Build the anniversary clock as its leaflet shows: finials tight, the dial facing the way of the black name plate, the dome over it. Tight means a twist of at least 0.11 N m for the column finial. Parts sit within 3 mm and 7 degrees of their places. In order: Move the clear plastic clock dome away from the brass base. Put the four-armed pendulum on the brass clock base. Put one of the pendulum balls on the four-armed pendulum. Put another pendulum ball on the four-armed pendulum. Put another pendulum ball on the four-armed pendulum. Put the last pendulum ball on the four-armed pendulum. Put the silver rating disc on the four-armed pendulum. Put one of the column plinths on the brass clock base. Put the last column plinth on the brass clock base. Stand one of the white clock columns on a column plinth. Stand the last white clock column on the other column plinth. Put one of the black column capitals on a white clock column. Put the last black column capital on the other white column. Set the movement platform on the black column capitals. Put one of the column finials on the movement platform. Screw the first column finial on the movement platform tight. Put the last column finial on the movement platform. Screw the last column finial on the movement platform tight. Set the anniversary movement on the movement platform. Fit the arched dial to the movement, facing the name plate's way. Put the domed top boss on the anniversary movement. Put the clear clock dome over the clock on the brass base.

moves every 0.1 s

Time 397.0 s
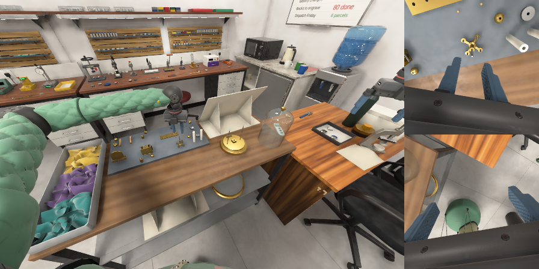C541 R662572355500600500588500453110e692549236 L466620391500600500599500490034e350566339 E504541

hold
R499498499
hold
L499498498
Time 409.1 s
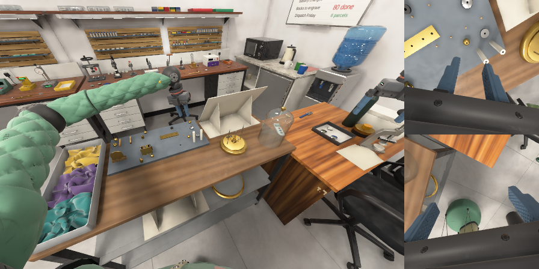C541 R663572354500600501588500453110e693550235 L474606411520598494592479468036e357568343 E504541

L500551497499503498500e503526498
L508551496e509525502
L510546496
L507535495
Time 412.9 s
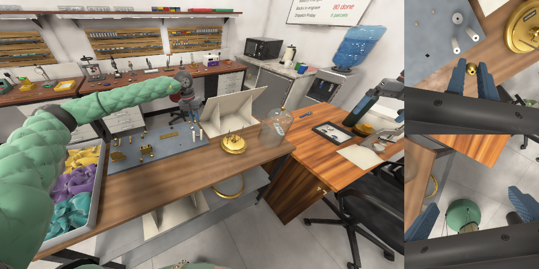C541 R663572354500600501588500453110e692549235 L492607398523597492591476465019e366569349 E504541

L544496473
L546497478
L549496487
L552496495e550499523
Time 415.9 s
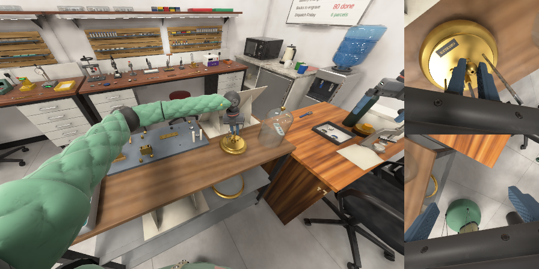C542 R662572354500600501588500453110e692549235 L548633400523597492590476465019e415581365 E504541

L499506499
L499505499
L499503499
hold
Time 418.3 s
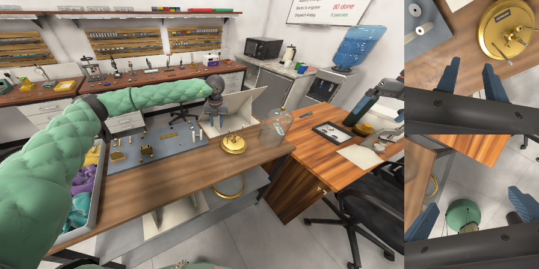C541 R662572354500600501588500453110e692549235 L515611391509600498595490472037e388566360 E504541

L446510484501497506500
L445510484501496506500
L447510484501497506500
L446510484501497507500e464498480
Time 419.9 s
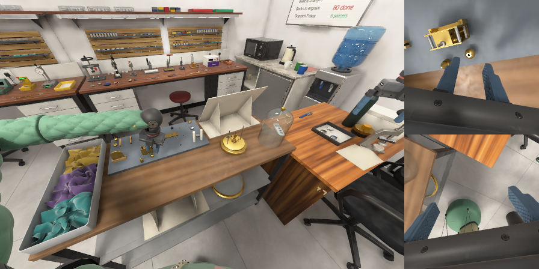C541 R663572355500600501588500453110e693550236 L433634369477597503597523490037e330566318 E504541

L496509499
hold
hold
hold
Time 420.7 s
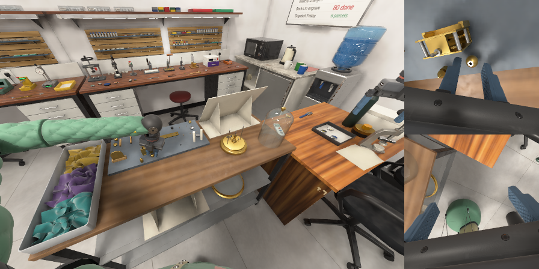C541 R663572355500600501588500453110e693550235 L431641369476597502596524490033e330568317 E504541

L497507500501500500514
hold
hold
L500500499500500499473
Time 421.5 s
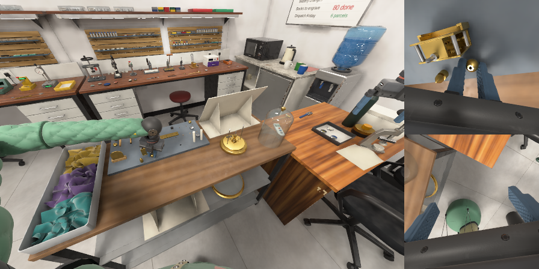C541 R663572355500600501588500453110e693550235 L430644369476597503597524490019e329569316 E504541

hold
L499498499
L499494499
L499487499
L499477499
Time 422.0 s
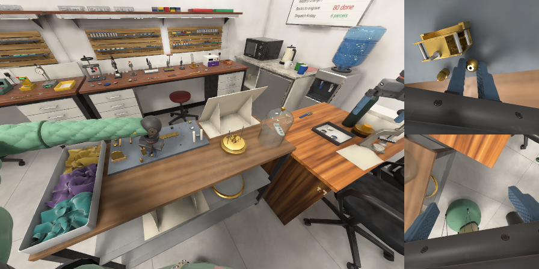C541 R663572355500600501588500453110e693550235 L430642369476597503597524490019e329568316 E504541

L499469499
L499470499
L499474499
L499485499
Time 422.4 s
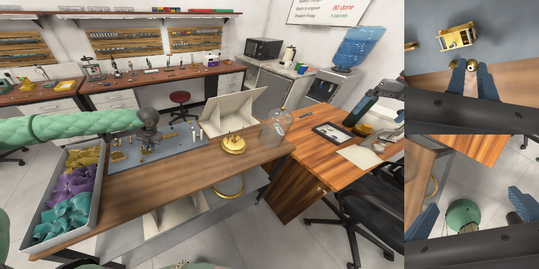C541 R663572355500600501588500453110e693550235 L430630369476597503597524490019e328564315 E504541

hold
hold
hold
hold
L508492501
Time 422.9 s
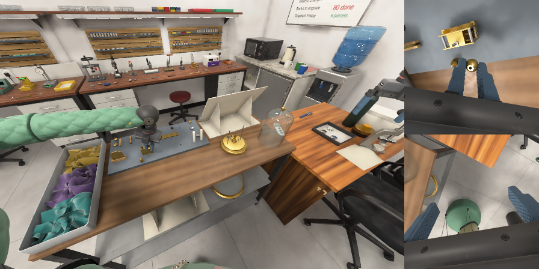C541 R663572355500600501588500453110e693550235 L430629369476597503597524490019e328564315 E504541

L518486503500501500500
L533482506500503500500e527497533
L543483507500503500500e534496540
L550484508500503500500e540496544
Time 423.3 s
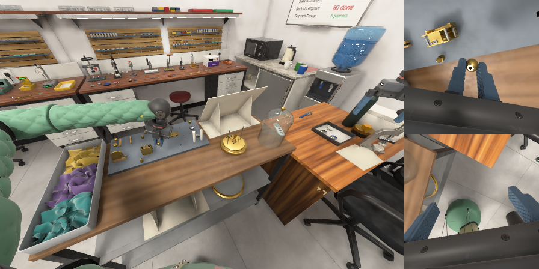C541 R663572355500600501588500453110e693549235 L445622372476597504596524487019e337562326 E504541

L550485508500503500500
L549485508500503500500
L551486508500503499500
L550486508500503499500e546487536
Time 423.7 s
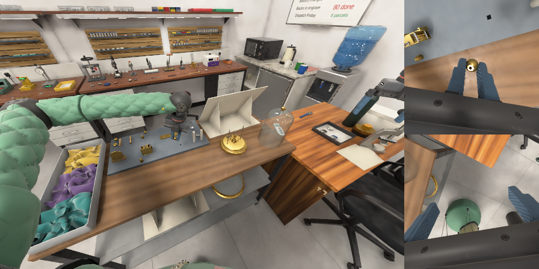C541 R663572354500600501588500453110e692549235 L467617375476597504595524483019e354561342 E504541

L550485508500504500500e549477535
L550485509501503500500e551480533
Re499500507 L551486508501503499500e551487528
L550486508500503499500e552478526
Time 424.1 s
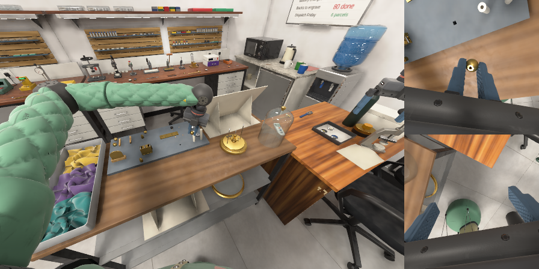C541 R663572354500600501588500453110e692549235 L486612378476597506595525479019e374552355 E504541

L550484508500503500500e553475524
L549485508500503500500e552485521
L550486508500504499500e554496519
L551485509501504499500e555496517
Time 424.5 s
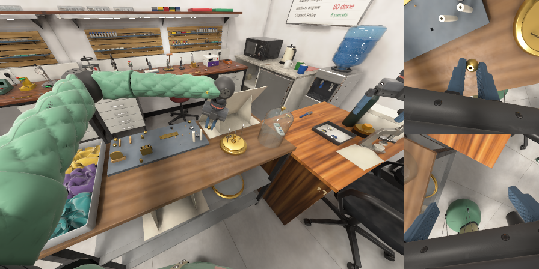C541 R662572354500600501588500453110e692549235 L510606382476597506593524473019e394545363 E504541

L551487509501503499500e556497515
L551488509501503500500e557498513
L550490508500503500500e555497510
L550498508500504499500e555501508
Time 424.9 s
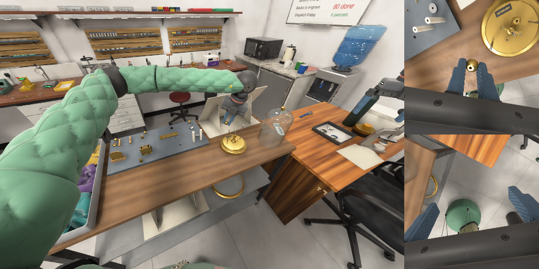C541 R662572354500600501588500453110e692549235 L531601386476597507592525470019e416541368 E504541

L547508508501504499500e554510507
L535525506501503499500e541519505
L520542503501503500500
L506552501
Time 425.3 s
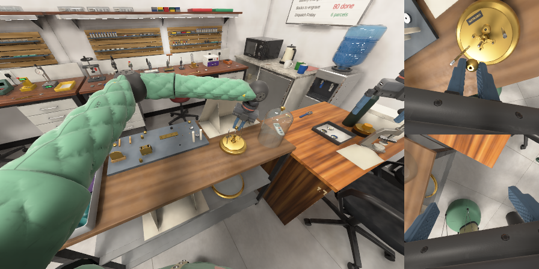C541 R662572354500600501588500453110e691549235 L544615389477597509590525465019e430547370 E504541

L500546500
L497536499500500499500
L498522498
L499510498
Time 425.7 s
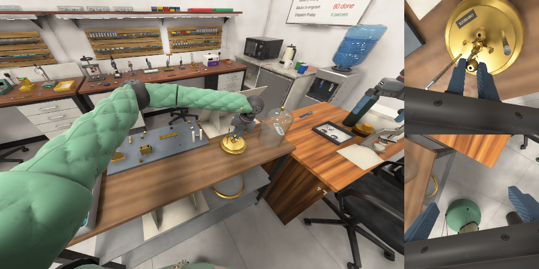C542 R662572354500600501588500453110e692549235 L544629389477597509591524465019e432556370 E504541

hold
hold
hold
hold
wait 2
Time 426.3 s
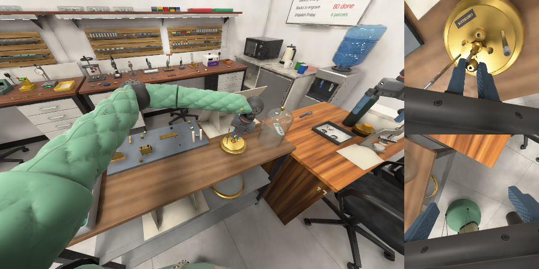C541 R662572354500600501588500453110e691549235 L544629389477597509591524465019e432556370 E504541

L497500498
L495502497
L495503497
L497502498
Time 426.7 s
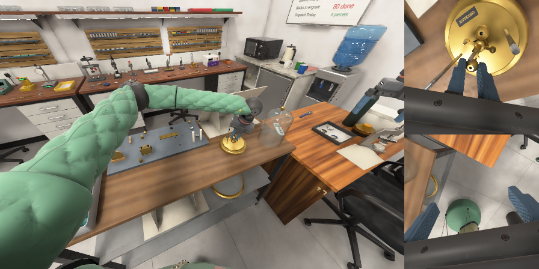C541 R662572354500600501588500453110e691549235 L543630388477597509591524465019e431557370 E504541

L498502499
L499503499
L499504499
L499504499
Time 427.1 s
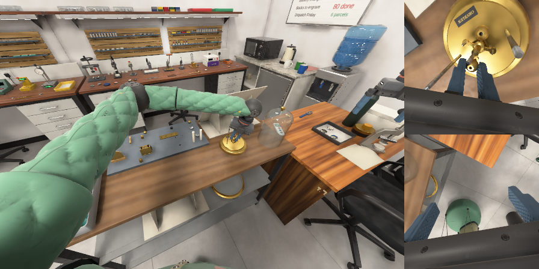C541 R662572354500600501588500453110e691549235 L543632388477597509591524465019e431558370 E504541

L499505499
L499506499
L499506499
L499504499
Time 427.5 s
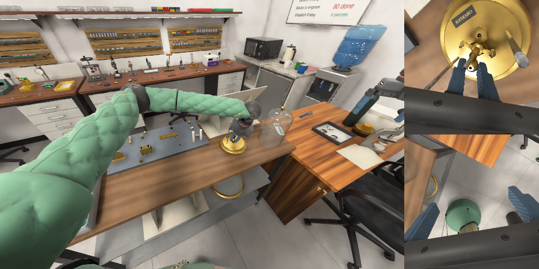C541 R662572354500600501588500453110e691549235 L543635388477597509591524465019e431559370 E504541

hold
hold
hold
L499499499500500500514
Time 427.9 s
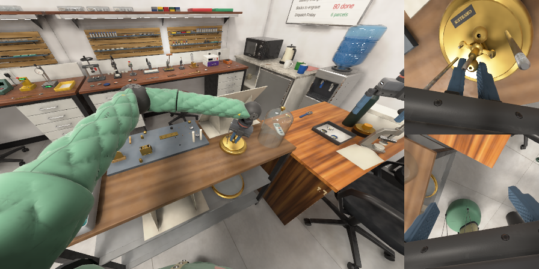C541 R662572354500600501588500453110e691549235 L543636388477597509591524465018e431560370 E504541

L499499499500500500512
hold
hold
L499496499
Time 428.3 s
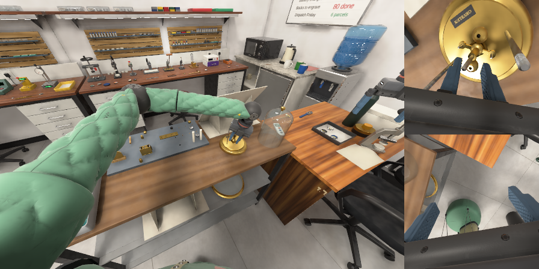C541 R662572354500600501588500453110e691549235 L543636388477597509590524465030e431560370 E504541

L499488499
L498477499
L498462499
L499451499
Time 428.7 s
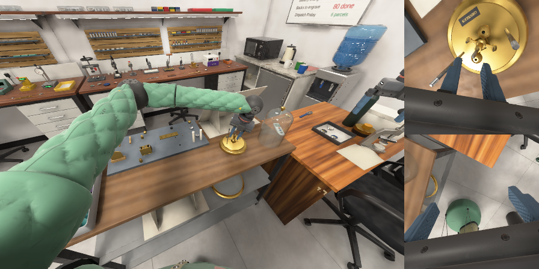C542 R662572354500600501588500453110e691549235 L543625388477597509591524465030e430555370 E504541

L500442499
L499441499500500500506
L496442500500499499500
L490444500499498498500e496466497
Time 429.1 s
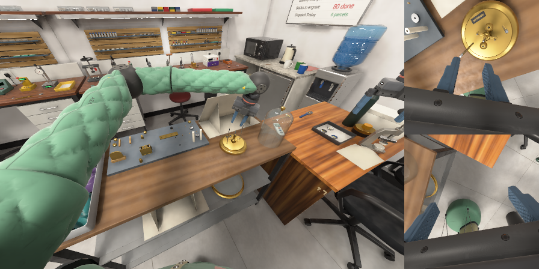C541 R662572354500600501588500453110e691549235 L542601388478597509591523466036e428543369 E504541

L476452503499496497500e481461494
L462464506499495496500e467474493
L451481508498494495500e456496493
L447495509498494495500e453509493
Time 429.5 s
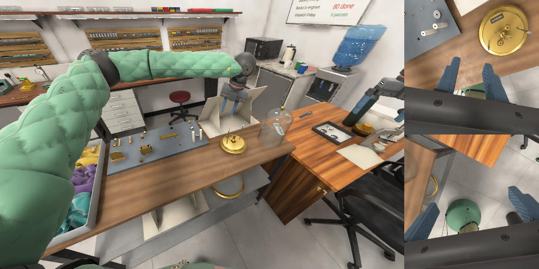C541 R662572354500600501588500453110e691549235 L526589391484599505595517472036e413531366 E504541

L445505510498494495500e451514491
L446511509498495495500e452516489
L448515508499495495500
L447516509499494495500
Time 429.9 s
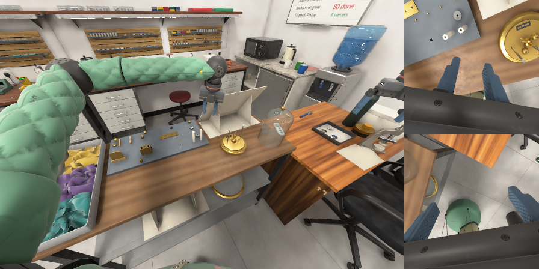C542 R662572354500600501588500453110e692549235 L505594396491600503597509480036e390536361 E504541

L447517509499494495500
L448518509499495496500
L449517509499495496500
L447518509499495495500
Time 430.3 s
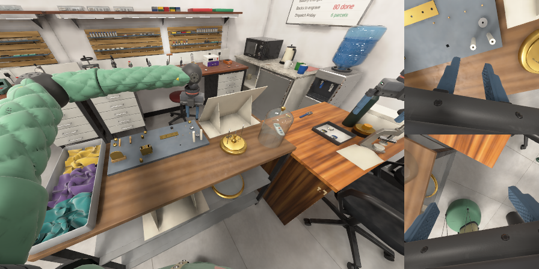C541 R663572354500600501588500453110e692549235 L483602400498600500599503487036e370544352 E504541

L447518509500495495500
L448518509500495496500
L448517510500495495500
L448517510500495495500
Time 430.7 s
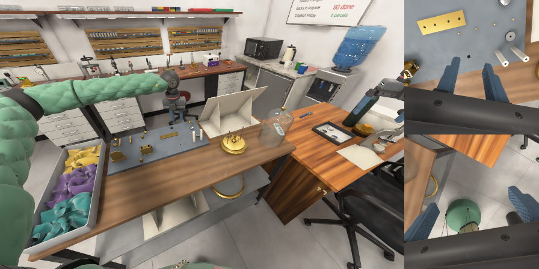C541 R663572354500600501588500453110e692549235 L462610405505600500600495494036e352551341 E504541

L447518510500495495500
L448518509500495496500
L447518510500494495500
L448517510500495495500
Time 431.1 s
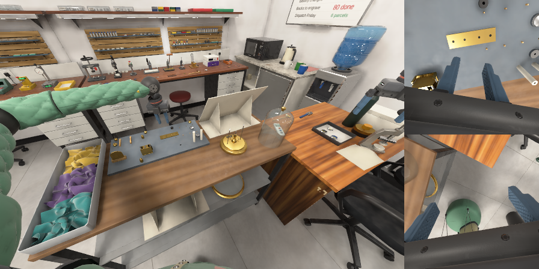C541 R663572354500600501588500453110e693549235 L440618410512599500599488502036e339557328 E504541

L448517510500495495500
L449517509501495495500e482507478
L447518510501494495500
L447518510501495496500
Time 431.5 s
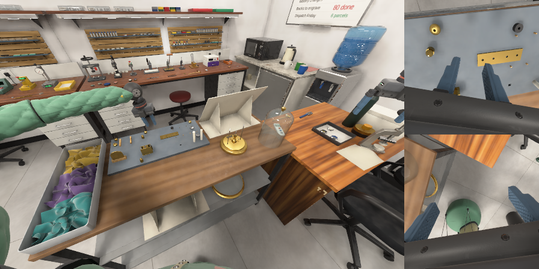C541 R663572354500600501588500453110e693549235 L422624414518598502598482508036e329560317 E504541

L449521510501495496500
L456521509501495495500
L471521506
L488516503501498499500
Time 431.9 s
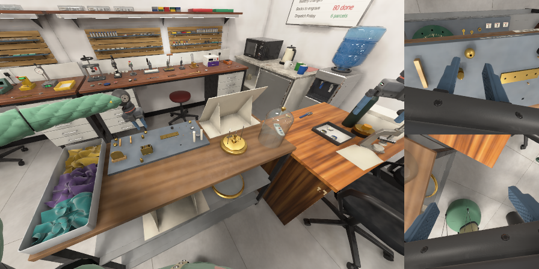C541 R663572355500600501588500453110e693549235 L405635418524597504596476514036e325564309 E504541

L498510500
hold
L500499499500500500500
L499498499
L500500499500500500496
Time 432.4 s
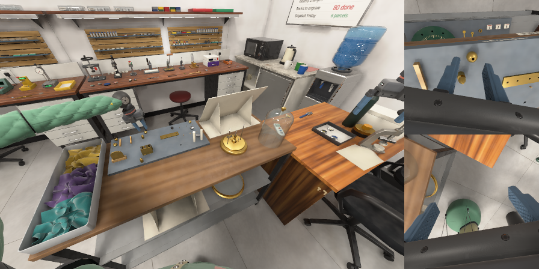C541 R663572355500600501588500453110e693549235 L404636418524597504596476515036e324565309 E504541

L502508499
L504517500e507504510
L503518500
L503513500
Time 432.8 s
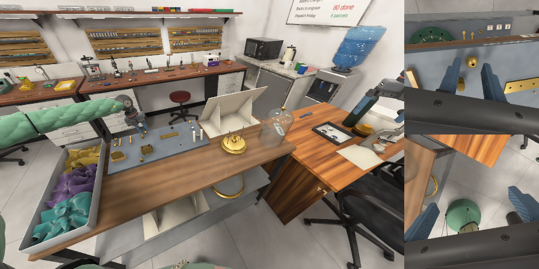C541 R663572355500600501588500453110e693549235 L406642419524597504596476515032e326565311 E504541

hold
R499498498 L500501498
hold
L499499499500500499479
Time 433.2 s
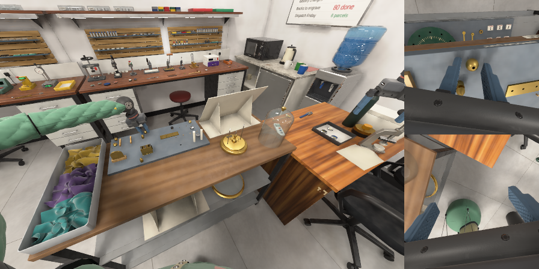C541 R663572354500600501588500453110e693549235 L406644418523597504596476515032e326566311 E504541

hold
L500499500500500500500
L500499499
L499496499
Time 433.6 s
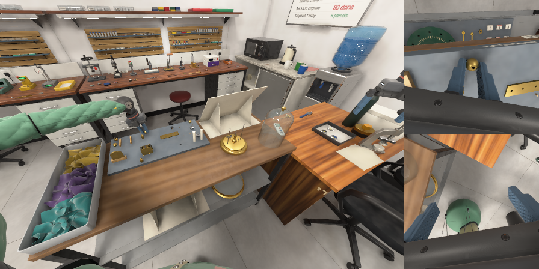C541 R663572354500600501588500453110e693549235 L406644418524597504596476515019e326566311 E504541

L499491499500500500492
L499482499
L499472499
L499468499
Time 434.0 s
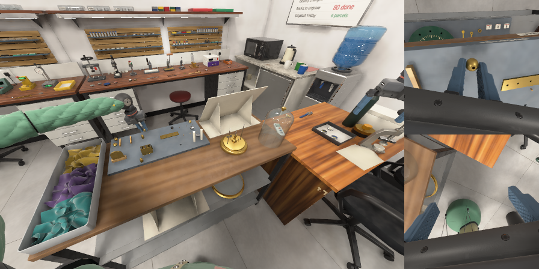C541 R663572354500600501588500453110e693549235 L406639418524597504596476515019e325564310 E504541

L499470499
L499479499
hold
hold
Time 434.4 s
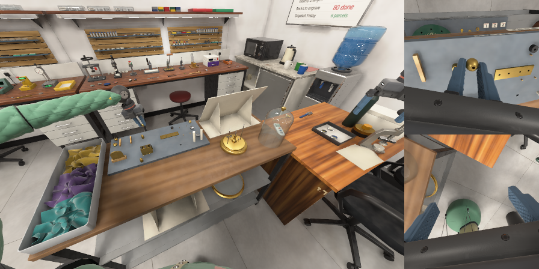C541 R663572355500600501588500453110e693549235 L406629418524597504596476515019e325562310 E504541

hold
hold
L509492497500498500500
L520485495500496500500
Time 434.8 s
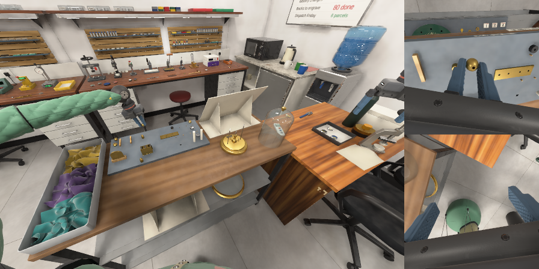C541 R663572354500600501588500453110e693549235 L407628418524597504596476516019e325562310 E504541

L536483493500493500500e510495515
L547485491500490500500e513495519
L553486490500490500500e518497525
L554487490500490499500e519501525
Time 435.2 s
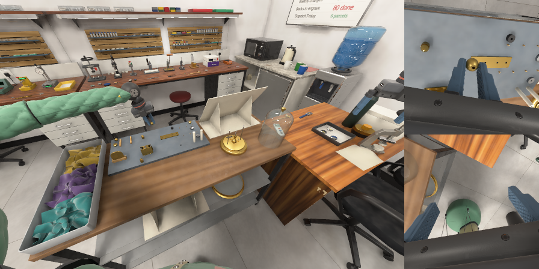C541 R663572355500600501588500453110e693549235 L425622415523597507593476528019e329560316 E504541

L555487490500490499500e522498528
L554488490500489499500
L554488490500489500500
L554487490500490500500
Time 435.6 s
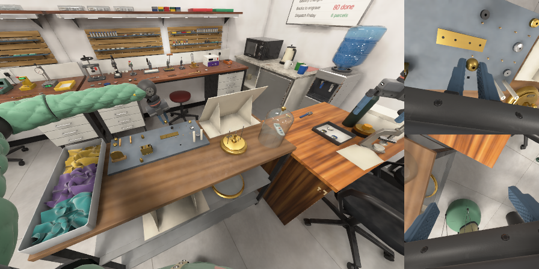C541 R663572354500600501588500453110e693549235 L448617411522597510587476542019e337558326 E504541

L554487490500490500500
L553488489500490499500
L553488489501489499500e536495532
L553488489501489500500
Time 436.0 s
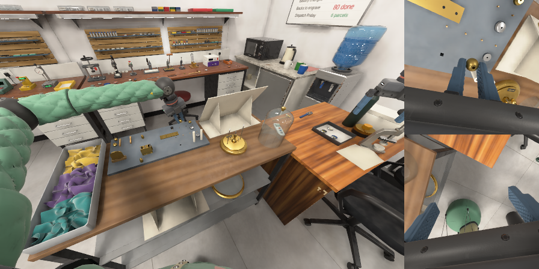C541 R663572354500600501588500453110e693549235 L471613407520597514580476555019e349557338 E504541

L554487490500490500500
L554487490500490499500
L554487490500489499500
L554487489500489500500e548493530
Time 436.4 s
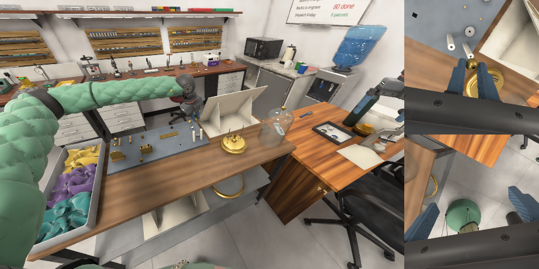C541 R663571354500600501588500453110e692549235 L494607403518597517570476567019e365554350 E504541

L552488490500490500500
L554487489501490500500
L553488489501490500500
L553487490500489499500
